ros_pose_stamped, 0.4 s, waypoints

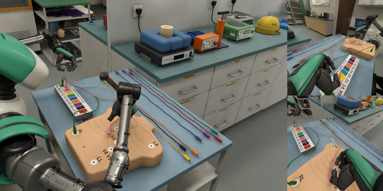R 435 -152 958, -38 27 -88, 84 51 -21, 7, tips 17 31 107, 18 63 108, 6 43 74, -10 40 66, -22 39 59. L 410 291 966, -38 -56 -74, -82 58 -1, 4, tips 18 -33 106, 18 -61 107, 7 -43 74, -10 -40 66, -21 -39 59. Base. Camera 95 -792 1523, 51 68 -53, 82 -57 5
right_pose: {position: {x: 0.4353, y: -0.1515, z: 0.9580}, orientation: {x: -0.496, y: -0.834, z: -0.019, w: 0.242}}
right_gripper: {position: 0.0070}
right_thumb: {thumb_x: 0.0172, thumb_y: 0.0312, thumb_z: 0.1066}
right_index: {index_x: 0.0179, index_y: 0.0632, index_z: 0.1076}
right_middle: {middle_x: 0.0062, middle_y: 0.0433, middle_z: 0.0738}
right_ring: {ring_x: -0.0096, ring_y: 0.0401, ring_z: 0.0658}
right_little: {little_x: -0.0216, little_y: 0.0391, little_z: 0.0592}
left_pose: {position: {x: 0.4097, y: 0.2906, z: 0.9658}, orientation: {x: 0.428, y: -0.828, z: 0.171, w: 0.319}}
left_gripper: {position: 0.0045}
left_thumb: {thumb_x: 0.0178, thumb_y: -0.0328, thumb_z: 0.1056}
left_index: {index_x: 0.0184, index_y: -0.0611, index_z: 0.1071}
left_middle: {middle_x: 0.0067, middle_y: -0.0435, middle_z: 0.0735}
left_ring: {ring_x: -0.0096, ring_y: -0.0399, ring_z: 0.0656}
left_little: {little_x: -0.0212, little_y: -0.0391, little_z: 0.0590}
base: {forward: 0.0000, left: 0.0000, turn_left: 0.000}

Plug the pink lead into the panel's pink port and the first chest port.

right_pose: {position: {x: 0.4303, y: -0.1541, z: 0.9597}, orientation: {x: -0.588, y: -0.790, z: 0.047, w: 0.169}}
right_gripper: {position: 0.0060}
right_thumb: {thumb_x: 0.0172, thumb_y: 0.0323, thumb_z: 0.1066}
right_index: {index_x: 0.0179, index_y: 0.0625, index_z: 0.1077}
right_middle: {middle_x: 0.0062, middle_y: 0.0433, middle_z: 0.0734}
right_ring: {ring_x: -0.0097, ring_y: 0.0404, ring_z: 0.0655}
right_little: {little_x: -0.0215, little_y: 0.0387, little_z: 0.0595}
left_pose: {position: {x: 0.4119, y: 0.2942, z: 0.9743}, orientation: {x: 0.427, y: -0.828, z: 0.171, w: 0.321}}
left_gripper: {position: 0.0053}
left_thumb: {thumb_x: 0.0177, thumb_y: -0.0325, thumb_z: 0.1056}
left_index: {index_x: 0.0183, index_y: -0.0613, index_z: 0.1072}
left_middle: {middle_x: 0.0067, middle_y: -0.0435, middle_z: 0.0741}
left_ring: {ring_x: -0.0096, ring_y: -0.0399, ring_z: 0.0653}
left_little: {little_x: -0.0212, little_y: -0.0391, little_z: 0.0598}
